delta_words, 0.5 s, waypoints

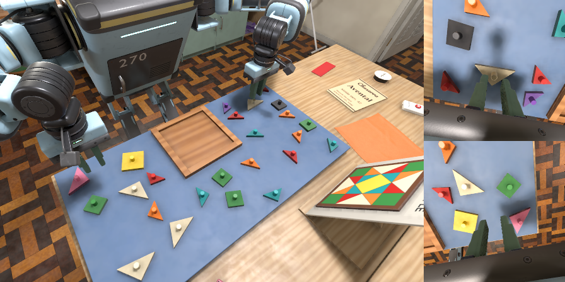R -253 450 288, 0 100 1, -80 0 -60, 22. L 173 497 619, 0 100 -1, -80 0 -60, 22. Base. Camera 578, 3 78 63, 100 -4 0

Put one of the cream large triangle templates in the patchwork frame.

R left 6 down 55 near 59 tipaway 0 L tipaway 0 B500500500
